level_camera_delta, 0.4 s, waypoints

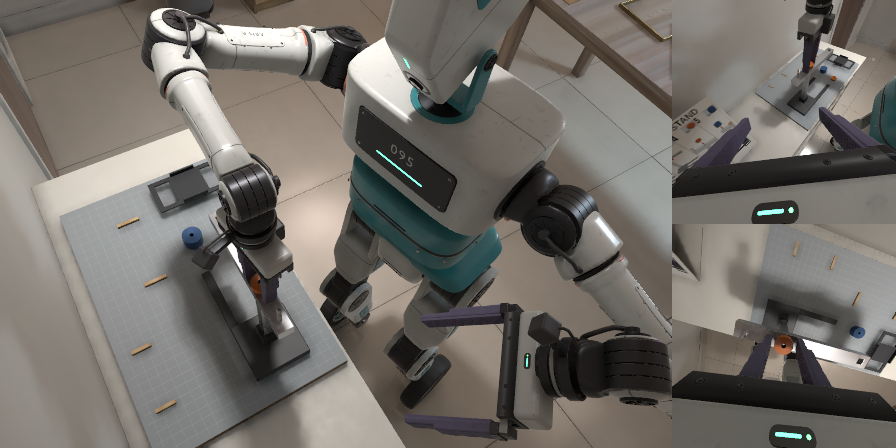R -79 828 410, 0 100 0, -64 0 77, 45. L 163 716 233, -71 67 20, 23 -5 97, 128. Base. Camera 1095, 5 84 54, 100 -6 0

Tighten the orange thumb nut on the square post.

R500500500500401500500 L499500500 B500500500
